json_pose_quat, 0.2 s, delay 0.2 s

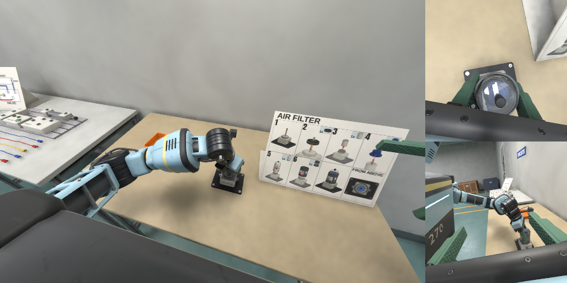R 342 -231 1226, 6 100 -7, 99 -5 9, 110. L 500 44 951, 39 -17 -91, -41 -91 0, 59. Base. Head 15 42. Camera 141 22 1409, 71 20 -67, 26 -96 0
{"right": {"position": [0.342, -0.231, 1.226], "rotation": [0.444, -0.507, -0.526, -0.519], "gripper": 0.110}, "left": {"position": [0.500, 0.044, 0.951], "rotation": [0.044, 0.955, -0.203, 0.211], "gripper": 0.059}, "base": [0.000, 0.000, 0.000], "head": [0.267, 0.736]}

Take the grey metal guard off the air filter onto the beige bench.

{"left": {"position": [0.500, 0.045, 0.954], "rotation": [0.042, 0.955, -0.204, 0.213], "gripper": 0.049}, "head": [0.265, 0.736]}
